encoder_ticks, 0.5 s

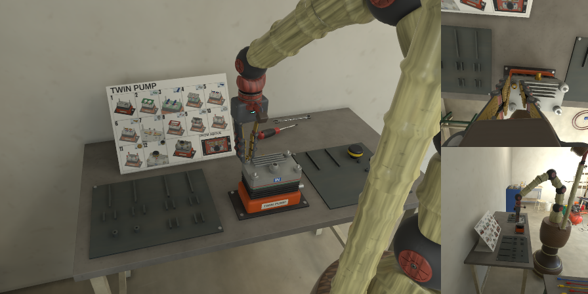R joints -23 5 31 93 0 50 10, 521 215 972, 0 0 -100, 23 -97 0, 22. Torso joints 175. Base. Camera -275 417 1582, 80 -12 -59, -15 -99 0
1781,2106,2404,3109,2051,2617,2164,22,175,0,0,2048

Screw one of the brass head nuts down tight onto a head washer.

1773,2101,2405,3114,2050,2614,1414,22,175,0,0,2048
